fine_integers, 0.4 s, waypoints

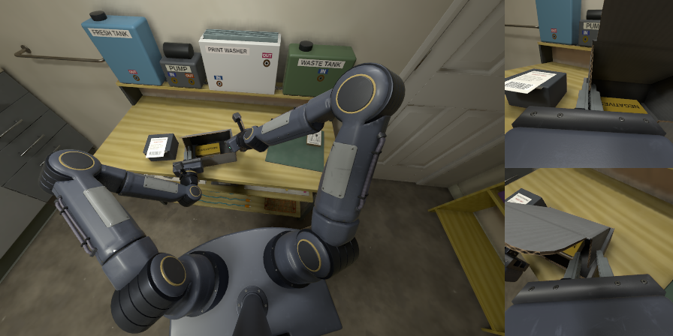R 550 -24 115, 65 38 -66, 51 -86 0, 29. L 558 167 91, 100 2 1, 2 -100 1, 2. Base. Camera 41 -14 674, 53 -11 -84, -21 -98 0
54993,-2383,11541,-25823,-6987,-11747,2869,55848,16654,9135,-22098,-266,-22218,222,0,0,0

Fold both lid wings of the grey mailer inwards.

52798,-3565,12240,-25185,-8451,-11525,2829,55845,16602,9048,-22167,-162,-22141,0,7,-17,1
